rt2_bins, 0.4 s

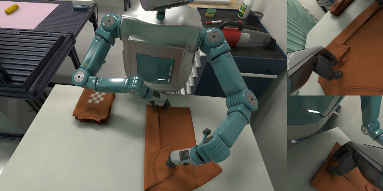R 285 72 27, -3 11 -99, -25 96 12, 30, tips 15 24 124, 21 69 125, 4 69 125. L 554 213 30, -3 12 -99, -24 96 13, 32, tips 15 -24 124, 21 -70 126, 4 -70 126. Base. Camera 814 117 751, -62 -16 -77, -27 96 1

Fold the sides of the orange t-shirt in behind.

0 123 146 128 129 128 128 175 128 128 128 128 128 128 128 128 128 123 150 128 129 128 128 170 128 128 128 128 128 128 128 128 128 128 128 128
